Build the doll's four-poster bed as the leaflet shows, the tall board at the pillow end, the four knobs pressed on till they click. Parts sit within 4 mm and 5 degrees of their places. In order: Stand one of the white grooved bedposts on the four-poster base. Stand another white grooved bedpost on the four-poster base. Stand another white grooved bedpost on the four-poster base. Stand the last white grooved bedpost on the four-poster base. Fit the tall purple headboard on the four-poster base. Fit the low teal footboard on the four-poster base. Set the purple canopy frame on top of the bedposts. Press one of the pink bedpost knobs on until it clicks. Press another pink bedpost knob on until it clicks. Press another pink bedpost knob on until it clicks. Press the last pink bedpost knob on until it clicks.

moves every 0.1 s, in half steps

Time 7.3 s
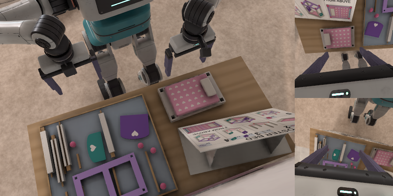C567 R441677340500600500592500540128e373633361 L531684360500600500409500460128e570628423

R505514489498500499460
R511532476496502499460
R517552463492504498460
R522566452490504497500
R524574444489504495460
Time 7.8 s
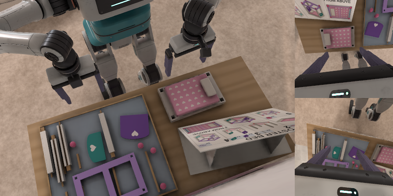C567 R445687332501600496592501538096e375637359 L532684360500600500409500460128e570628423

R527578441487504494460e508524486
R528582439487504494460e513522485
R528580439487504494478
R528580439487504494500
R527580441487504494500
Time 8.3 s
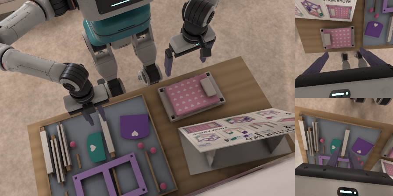C567 R453710316505599485594500535035e379644354 L532684360500600500409500460128e570628423

R526572445487504494500
R522564450488504497500
R517548463490502497500
R511530476493502496500
R505512489
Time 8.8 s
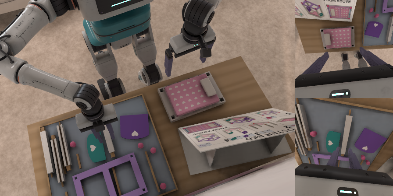C567 R458725304508597476595500532035e384651350 L532684360500600500409500460128e570628423

R501504496
hold
hold
R501514498
R501528496
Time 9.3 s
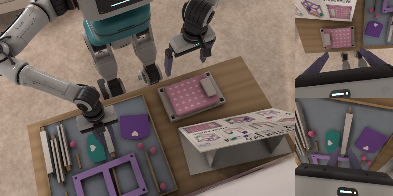C567 R458728304508597476595500532035e384652350 L532684360500600500409500460128e570628423

R501534496e507506496
R501534496
R501526496
R501520498
hold
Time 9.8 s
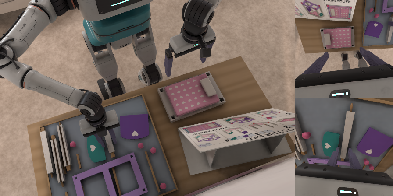C567 R458735303508597476595500532035e386654349 L532684360500600500409500460128e570628423

R500502500
hold
R500500500500500500465
hold
hold
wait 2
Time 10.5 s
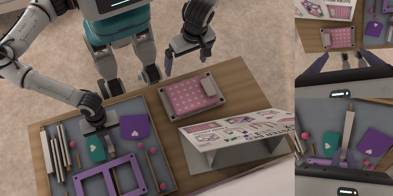C567 R459735303508597476595500532021e386654349 L532684360500600500409500460128e570628423

hold
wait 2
R500480500 L488500497491494502460
R504458501502502499500 L477500493481488503460
R518442509508508492500 L463498492469480506460
R537442517517514484500 L451496488462474508500
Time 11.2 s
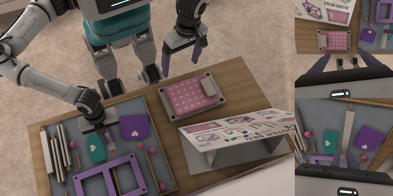C567 R461726304512597480596494528021e386652349 L525684358498598482414489450103e573627427

R557454526527522477500 L444494486457472513460
R572470533537530471500 L440494483454472516460
R579478537542532470500 L440492483455472520460
R581476537543532473500 L440492485456472523500
R579474537546532476500e536514489 L443492488459474522500e493482510
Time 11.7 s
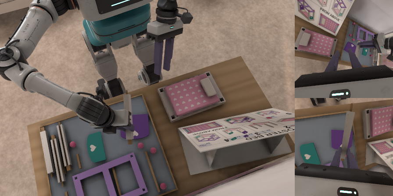C567 R479718313532595506595468496021e393654347 L510682354494583445432457441038e576624434

R577474536548530476500e538516490 L451496488465480521500e489486501
R572474533547528480500 L467506484477488514500e492498492
R566478531544524485500 L485514481490496507500e494508484
R550482522534518491500 L496512486
R531488515523510494500 L499504496499500502500
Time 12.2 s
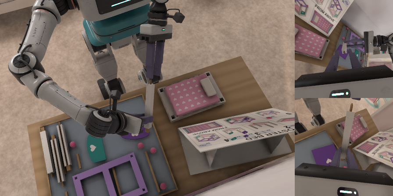C567 R499711322551579534583465457021e404659345 L503683350492571430443439445038e574623432

R514494508
R504498501502502499500
R500500500
hold
L501502498
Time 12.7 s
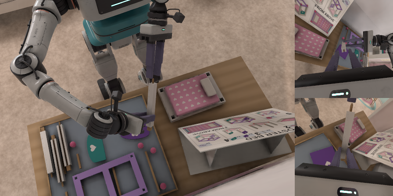C567 R500711322552577536582465455021e405660344 L503683350492571430443439445038e574623432

L499510487
L498522477
L498530470
L499532468
L497532468
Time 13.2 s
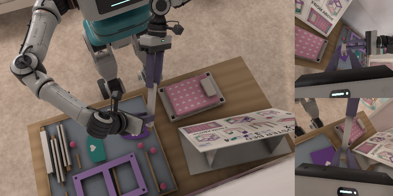C567 R500711322552577536582465455021e405660344 L502690343492571430443439445038e572627427

L496530470
L496524476
L499516483
hold
hold
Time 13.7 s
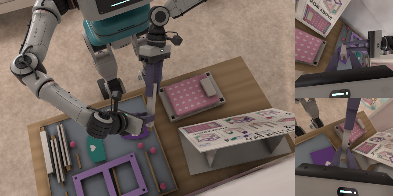C567 R500711322552577536582465456021e405660344 L502695338492571430443439445038e570630422

L500500500
L500500500500500500462
hold
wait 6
R500500500500500500515
hold
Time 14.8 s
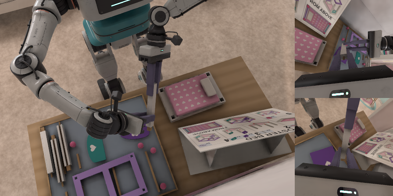C567 R500711322552577536582465456021e405660344 L502695338492571430443439445022e571630422

hold
hold
hold
hold
R495492496
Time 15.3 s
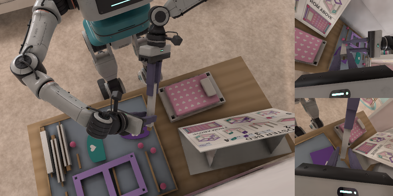C567 R499711322552577536582465456036e405660344 L502695338492571430443439445022e570630422

R484478489
R469466483501504502500 L510498501503500497500
R452462480502512507500 L530496504508504494500e509490519
R436476482503524511500 L557494506515510490500
R422498490507538519500 L581492508523514486500
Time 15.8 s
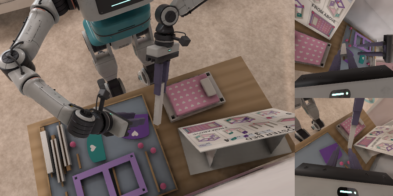C567 R487704318552580530577471444036e397656346 L511694339493577437437447443022e573629426

R414514495510548524500 L597490511528516483500
R412520496508554523500e417480529 L604488513530520483500
R413522498507556521500e417482535 L606488513532522484500
R413522498507556519500e425490537 L608488514532522484500
R412522496508556517500e431498539 L608488514532522484500
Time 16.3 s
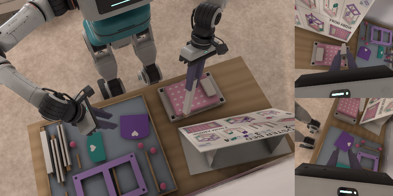C567 R462709317546588510541489410036e374652354 L540691343495593463420474445022e580631433

R412520496506558514500e434500542 L608488514531524486500
R411522498507558512500 L606488513530524488500
R413522498506558510500 L608488514530524488500
R413520498504558507500 L604488513530524490500
R411520498502558507500 L597494511527522491500
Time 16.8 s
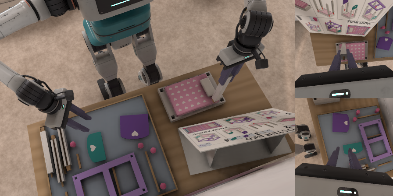C567 R438715316538592490487495401036e355655368 L569687347497600492408495461022e577634427

R411520498501560504500 L573506508521516493500
R412520496500560500500 L536522504512508495500
R411520498501560498500 L510524501
R411520498499558498500 L500512500
R413520498497558495500
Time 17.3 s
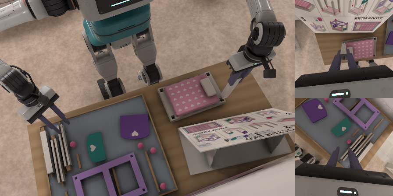C567 R413720315528591470435495424036e342664385 L576691348500600500406500466022e575637422

R413518498496558493500 L502500501
R416516497494556490500e477540568
R419516498494552490500e482542565
R434514498494544492500
R454510500495530495500
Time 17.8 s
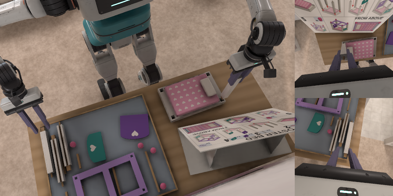C567 R393725314518587454407499463036e336674403 L576691348500600500406500466022e575637422

R473506499497516497500
R490502499
R498500499500502500500
hold
hold
L500502500
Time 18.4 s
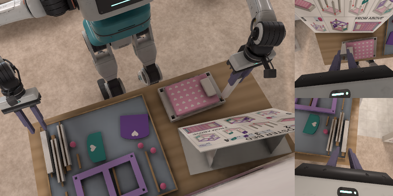C567 R390725314516587453405500467036e335675406 L576691348500600500406500466022e575637422

L501506498
L501510498
L501512498
L500512500
L500512500
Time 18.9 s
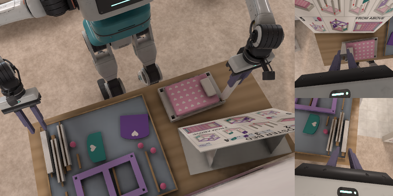C567 R390725314516587453405500467036e335675406 L576694348500600500406500466022e575638422

L500510500
L500510500
L500510500
L500510500
L501512498
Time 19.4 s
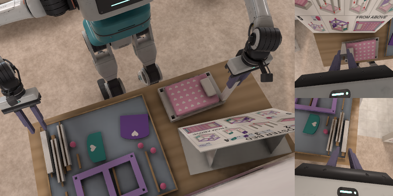C567 R390725314516587453405500467036e335675406 L577697348500600500406500466022e576639422

L501512498
L501510498
L500510500
L500512500
L500510500
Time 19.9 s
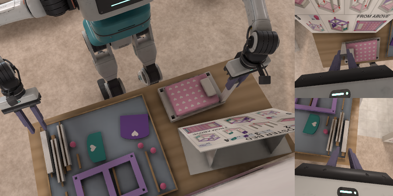C567 R390725314516587453405500467036e335675406 L577700348500600500406500466022e577640422

L501508498
L501508498
hold
hold
R501514498 L500504500
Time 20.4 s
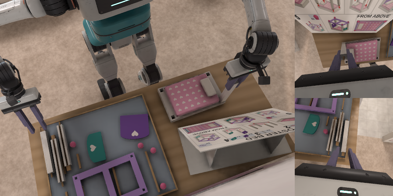C567 R390725314516587453405500467036e335675406 L577701348500600500406500466022e577641422

R502528494502498501500 L500500500500500500514
R502534492
R502534492
R502528494
R502518494
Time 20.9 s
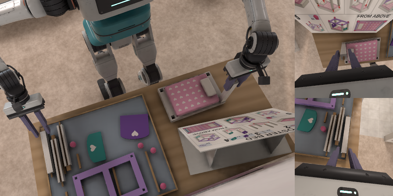C567 R391734312516587454406500467036e335674404 L576701348500600500406500466036e577641422

R501508498
hold
hold
R500500500498500499464
hold
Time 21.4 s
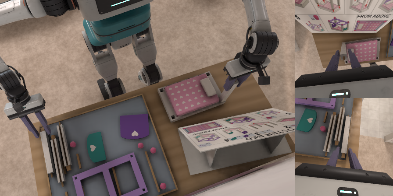C567 R391734312517587453406500467036e335674404 L577701348500600500406500466036e577641422

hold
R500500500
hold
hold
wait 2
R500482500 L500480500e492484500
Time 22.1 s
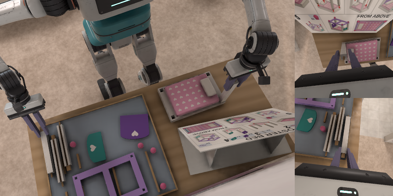C567 R391734312517587453406500467021e335674404 L577701348500600500406500466036e577641422

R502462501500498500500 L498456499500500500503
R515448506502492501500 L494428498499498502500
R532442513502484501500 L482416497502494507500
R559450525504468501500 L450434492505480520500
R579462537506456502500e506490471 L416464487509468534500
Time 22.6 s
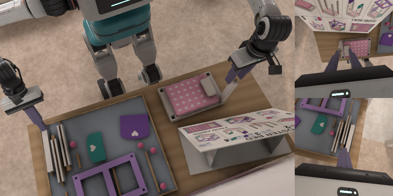C567 R396722314521587455409500458000e336673402 L573684347495600501408496462039e570634419

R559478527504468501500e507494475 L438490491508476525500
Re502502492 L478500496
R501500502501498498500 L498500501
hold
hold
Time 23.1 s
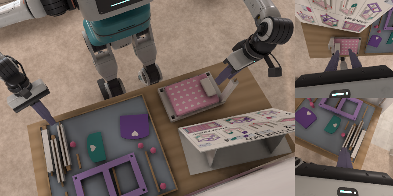C567 R405718319528588462419500441000e337672399 L563682346481598503415485449039e567635416

R500500500500500500535
R501506502494506498500 L500500500
R501512502488514497500
R501520504483520493500
R501526504478526490500
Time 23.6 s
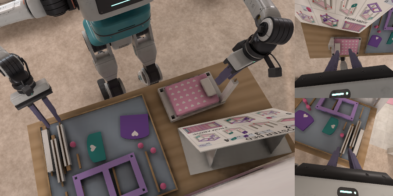C567 R406721320526584453414499449035e335675404 L563682346481598503415485449039e567635416

R501526504476528489500
R503522505479524488500
R503516505484516489500e500522535
R501510504490510493500
R499504502492506498500
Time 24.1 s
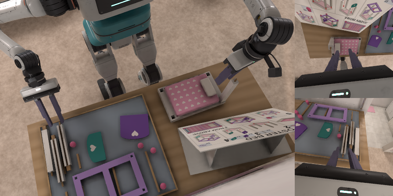C567 R406726321523572434406500467035e335680415 L563682346481598503415485449039e567635416

R500502500498502499500
hold
hold
R502512494
R505526491
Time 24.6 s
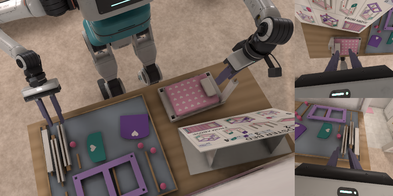C567 R406728320523571433405500468035e335680415 L563682346481598503415485449039e567635416

R503532488
R504532487e498478477
R505526491e498474477
R502516494e500484485
R501506496
